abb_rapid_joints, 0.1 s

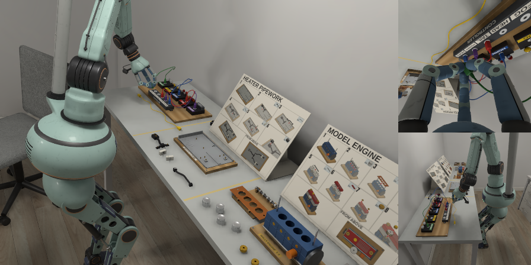R joints -53 24 121 -60 48 90, 340 250 118, 44 -33 -83, 89 27 37, 6, tips 0 -9 144, 12 4 146, -10 5 145. Torso joints 258. Base. Camera -364 -1293 807, 48 73 -48, 86 -50 9
MoveAbsJ [-52.9,24.1,120.8,-60.1,48.3,89.7], vmax, fine, tool0;
g_MoveTo 5.8;
Set_thumb [0.0,-8.6,143.6];
Set_index [11.6,4.4,145.6];
Set_middle [-10.4,5.1,145.0];
Set_torso [257.6];
Set_base [0.0,0.0,0.0];

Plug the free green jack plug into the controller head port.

MoveAbsJ [-55.5,26.0,119.9,-67.2,49.8,108.3], vmax, fine, tool0;
g_MoveTo 0.0;
Set_thumb [0.0,-4.6,141.6];
Set_index [-11.3,0.2,132.5];
Set_middle [10.6,-1.0,132.0];
